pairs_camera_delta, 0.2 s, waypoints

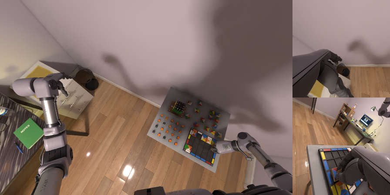R 507 380 819, -1 38 93, -98 18 -9, 4, tips 16 35 124, 21 56 125, 5 53 125, -12 42 56, -27 39 52. L -481 -71 680, 0 36 93, 14 92 -36, 96, tips 15 12 123, 26 -105 124, 5 -106 125, -16 -106 122, -40 -102 103. Base. Camera 946, 0 -36 -93

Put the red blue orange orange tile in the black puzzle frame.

R: position x=+0 y=+1 z=+3 rotation rx=-0.3 ry=-0.3 rz=-1.5 grip=-4 thumb thumb_x=+1 thumb_y=+7 thumb_z=-2 index index_x=+0 index_y=-4 index_z=-2 middle middle_x=+0 middle_y=-3 middle_z=-2 ring ring_x=+0 ring_y=+1 ring_z=+0 little little_x=+0 little_y=+1 little_z=-1 | L: position x=+0 y=+0 z=+0
